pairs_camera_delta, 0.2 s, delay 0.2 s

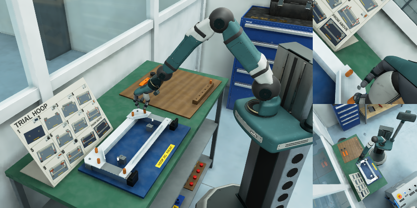R -75 12 1496, -1 83 55, -94 -20 28, 7, tips 17 32 123, 15 65 125, 6 44 74. Base. Camera 1746, 1 -83 -55

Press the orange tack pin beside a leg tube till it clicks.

position x=+2 y=+14 z=+10 rotation rx=+0.1 ry=+0.1 rz=-0.2 grip=+8 thumb thumb_x=-3 thumb_y=-8 thumb_z=+3 index index_x=-1 index_y=-1 index_z=+0 middle middle_x=+0 middle_y=+0 middle_z=+0 | base forward=+0 left=+0 turn_left=+0.0
